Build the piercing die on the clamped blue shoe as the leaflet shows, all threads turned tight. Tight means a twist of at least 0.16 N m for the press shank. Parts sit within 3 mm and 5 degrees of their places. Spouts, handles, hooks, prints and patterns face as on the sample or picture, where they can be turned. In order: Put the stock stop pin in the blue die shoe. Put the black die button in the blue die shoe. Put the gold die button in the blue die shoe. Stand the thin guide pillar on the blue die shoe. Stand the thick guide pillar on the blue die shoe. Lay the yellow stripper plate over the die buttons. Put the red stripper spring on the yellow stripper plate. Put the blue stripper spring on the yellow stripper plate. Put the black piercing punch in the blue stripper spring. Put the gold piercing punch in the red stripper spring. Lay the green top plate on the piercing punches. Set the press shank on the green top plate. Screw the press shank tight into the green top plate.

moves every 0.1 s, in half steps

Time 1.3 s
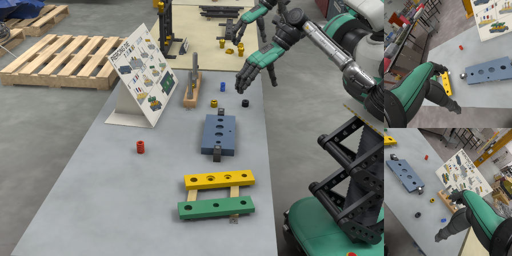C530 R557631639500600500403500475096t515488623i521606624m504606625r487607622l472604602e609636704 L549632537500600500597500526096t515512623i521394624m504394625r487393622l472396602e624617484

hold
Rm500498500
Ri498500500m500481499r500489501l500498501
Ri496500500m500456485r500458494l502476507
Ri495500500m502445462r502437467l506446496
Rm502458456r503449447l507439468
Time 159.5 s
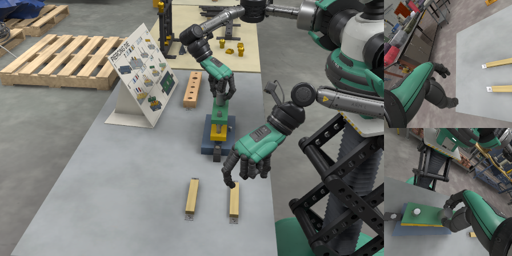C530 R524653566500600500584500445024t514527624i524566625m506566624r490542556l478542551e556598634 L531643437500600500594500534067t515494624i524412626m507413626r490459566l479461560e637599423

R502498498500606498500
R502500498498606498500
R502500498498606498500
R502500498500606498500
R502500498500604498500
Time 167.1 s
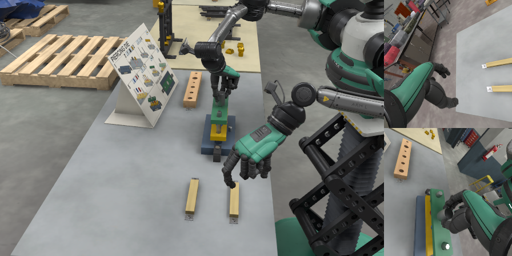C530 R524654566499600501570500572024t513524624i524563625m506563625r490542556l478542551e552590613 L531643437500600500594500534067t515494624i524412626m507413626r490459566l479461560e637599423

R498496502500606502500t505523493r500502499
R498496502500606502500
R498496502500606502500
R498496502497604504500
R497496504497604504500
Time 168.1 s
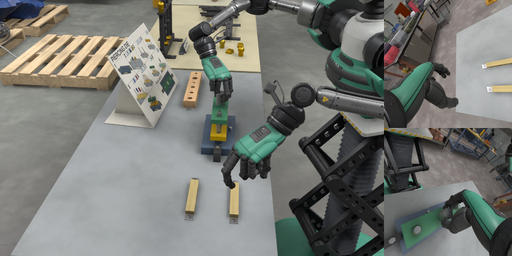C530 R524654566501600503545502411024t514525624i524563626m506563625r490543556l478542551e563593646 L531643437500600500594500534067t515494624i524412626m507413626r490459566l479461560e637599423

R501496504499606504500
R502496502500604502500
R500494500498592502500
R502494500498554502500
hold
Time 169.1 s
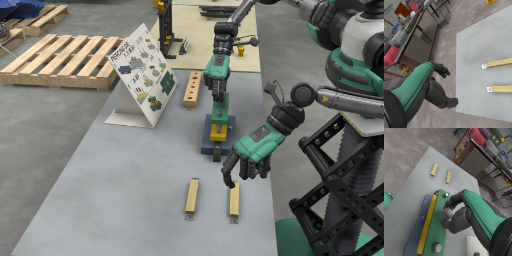C530 R524654566501600501466501406024t515524624i524564626m506563625r490543556l478542551e574587657 L531643437500600500594500534067t515494624i524412626m507413626r490459566l479461560e637599424

R502494500500496502500t499499500i500501500m500501500
R502494500499486504500t500499500i500501500m500501500
R502494500499456504500t500498500i500502500m500502500e488530498
R500498502500424502500t500498500i500502500m500502500
R498500502500406500500t500494500i500509500m500509500r500499502l500499501 L500500500
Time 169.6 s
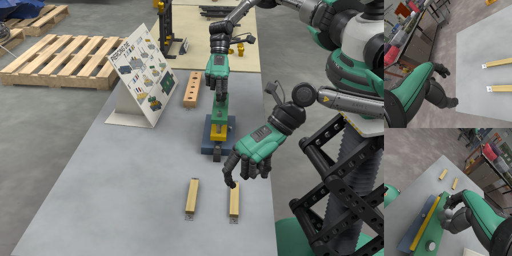C530 R524654566499600501496501400030t514521624i524566626m506567626r490543556l478542551e571592656 L531643437500600500594500534067t515494624i524412626m507413626r490459566l479461560e637600423

R498498500498400500500t500493500i500510500m500512499r500496503l500498504
R500498500498396500500t501497500m500509500r500499505l500499503
R500498500500396500500m500503500r500499504l501499505
R498500500502396500500r500501505
R498500502502396500500r500499505l501499504e458492408
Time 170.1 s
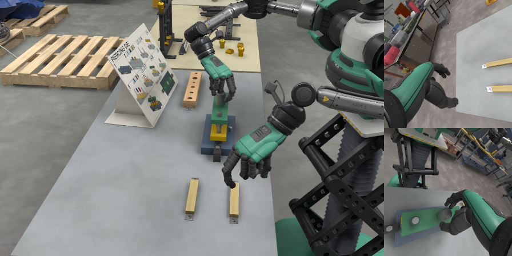C530 R524653566499600499579500438045t515517624i524576626m506577625r490541562l479540557e558596638 L531643437500600500594500534067t515494624i524412626m507413626r490459566l479461560e637600423

R500500502502396500500r500499504
R500498502502396502500r500500502l500500502
R500502502504396503500r500500501l500500501e481490425
R498500502504396503500e490462429
R498500502504396503500e499444436
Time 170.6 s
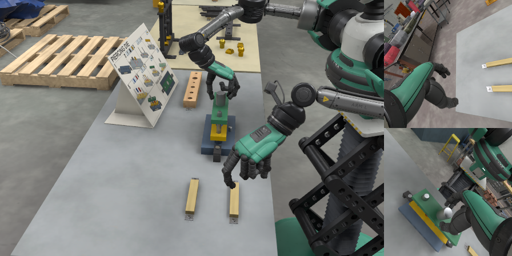C530 R524653566499600499596501529045t515517624i524576626m506576625r490540566l479539559e552592618 L531643437500600500594500534067t515494624i524412626m507413626r490459566l479461560e637600423

R497498504504396503500e505434446
R499500504504396501500e511446466
R499500504502396500500
R500498502502396500500
R500498502502396500500e512466513
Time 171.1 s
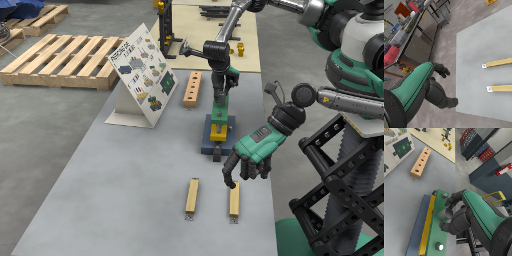C530 R524653566499600500531501595045t515517624i524576626m506576625r490540566l479539559e554580611 L531643437500600500594500534067t515494624i524412626m507413626r490459566l479461560e637600423

R500500500502396500500
R502498500500398498500
R502500500500398498500
R500498502500398500500
R500500502500396500500
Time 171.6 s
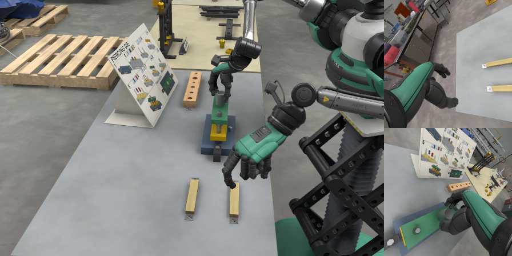C530 R523653566499600500440499580045t515517624i524576626m506576625r490540566l479539559e558573622 L531643437500600500594500534067t515494624i524412626m507413626r490459566l479461560e637599423

R502500500500396500500
R502500500500398500500
R502498500500398500500
R500498500500398500500
R500498500500400500500e545542591
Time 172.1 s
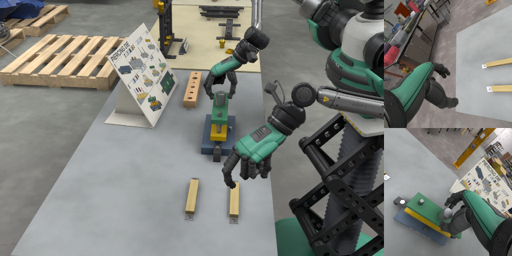C530 R524653566499600500400499497045t515517624i524576626m506576625r490540566l479539559e568575645 L531643437500600500594500534067t515494624i524412626m507413626r490459566l479461560e637599423

R500500500500430500500
R498500502498472500500
R496498501498496500500
R498500500
R500500500t500502500i500498500m500498500
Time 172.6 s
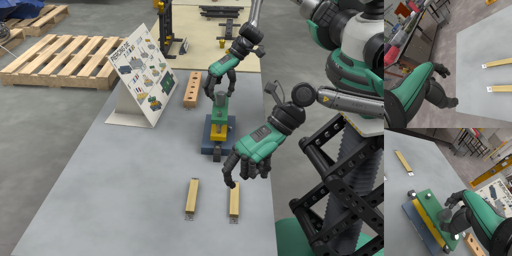C530 R523653566498600500406498467045t515517624i524576626m506576625r490540566l479539559e572579653 L531643437500600500594500534067t515494624i524412626m507413626r490459566l479461560e637599423

Rt500505500i500494500m500495500
R500500502500502500500
R500500500500504500500t500504500i500494500m500495500
Rt500504500i500494500m500495500
R500498500500502500500i500494500m500495500
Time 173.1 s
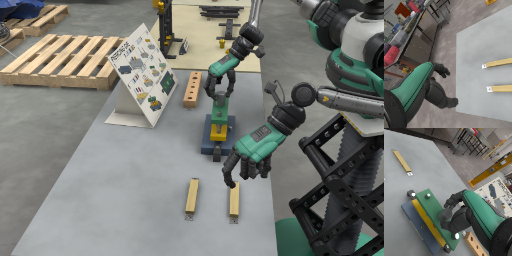C530 R523653566498600500405499468032t515522624i524568626m506570625r490540566l479539559e572579652 L531643437500600500594500534067t515494624i524412626m507413626r490459566l479461560e637599423

R500498500500504500500t500504500i500494500m500495500
R500500500500506500500t500499500i500499500m500495500
R500500500500508500500m500495500
R502500502500538498500t500508499i499494499m500498499
R502500502500576498500t501517496i499490497m500495497r500500497l500500498
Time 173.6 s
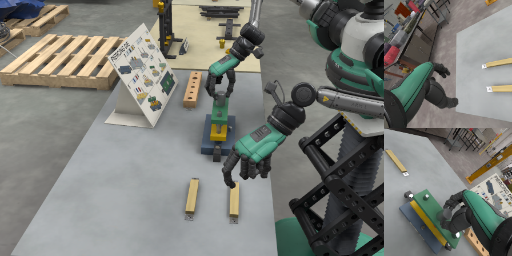C530 R523653566499600500402499481028t515523624i524566626m506564626r490540566l479539559e570578650 L531643437500600500594500534067t515494624i524412626m507413626r490459566l479461560e637599423

R500500500500600500500t502521494i498488496m500492495l501500497
R498500500502604502500t503522494i498487496m500490496r500500497
R498498500502604502500t504524493i497486496m500489496r500500497l501501497
R498498500500604500500r500500497
R498498500498604500500t505524493m499490496r500500497l500500498
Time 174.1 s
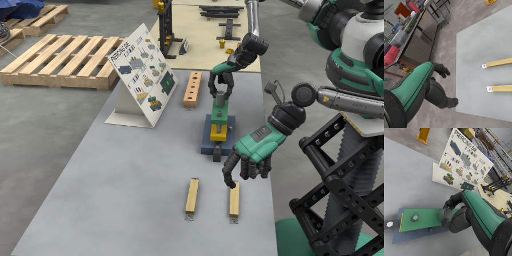C530 R524653566499600500420499561024t513525624i524564626m507564625r490540562l479540556e559578628 L531643437500600500594500534067t515494624i524412626m507413626r490459566l479461560e637599423

R498498500500604500500r500500497l500500498
R498498500500604500500
R498498500498604502500t506525493r500501498l500501498
R498498500498604502500
R498498500498604500500
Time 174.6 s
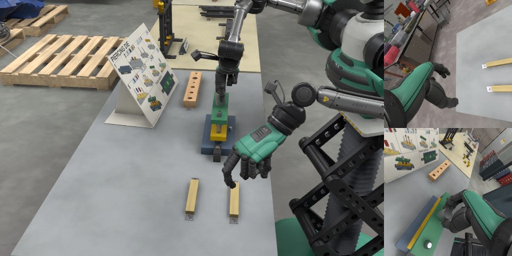C530 R524653566498600499513501599024t513525624i524564626m505564625r491541558l479540552e553585615 L531643437500600500594500534067t515494624i524412626m507413626r490459566l479461560e637599423

R496498499498604500500r499501499l500501499
R496498499498604502500
R498498502498604502500
R498498502498604502500t506523493i498486495r500501499l500501499
R498498502498604502500
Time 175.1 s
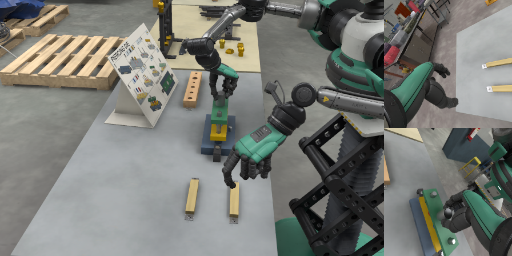C530 R524653566498600501588502548024t514525624i524564626m505564625r490542557l478542551e552592616 L531643437500600500594500534067t515494624i524412626m507413626r490459566l479461560e637599423

R498498502498606502500
R498498502498606500500
R497498504498606500500
R497498504498604502500
R500498502498604502500
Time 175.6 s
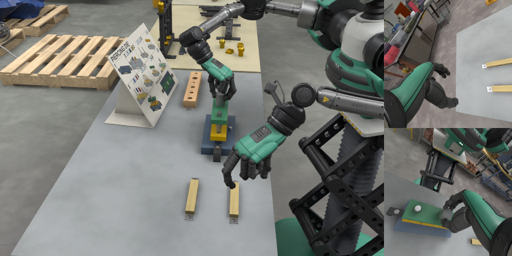C530 R524653566499600502590502456024t514525624i524564626m505564625r490542556l478542551e556594632 L531643437500600500594500534067t515494624i524412626m507413626r490459566l479461560e637599423

R500498502498606502500
R499498504498606502500
R499498504498606502500
R500498502500606502500
R500498502500606502500
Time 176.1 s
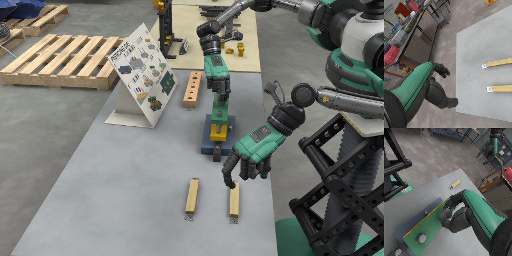C530 R524653566501600503515503401024t514525624i524564626m505564625r490542556l478542551e568591652 L531643437500600500594500534067t515494624i524412626m507413626r490459566l479461560e637599423

R502498502498602502500
R502496502496570501500i498485495m500491497r500501499
R502496500
R502496500500506502500
hold
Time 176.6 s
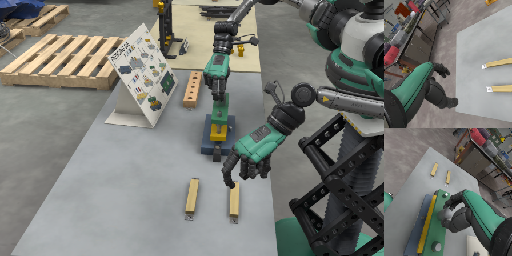C530 R524653566502600501466501406024t514525624i525564626m506564625r490543555l478542551e574587658 L531643437500600500594500534067t515494624i524412626m507413626r490459566l479461560e637599423

Rt506524492
Rt505520494i497487496m500492497
R502496500498498502500t502509498i499495499m500497499
R502496500497496504500t500499500i500501500m500501500
R500498500499494504500t500499500
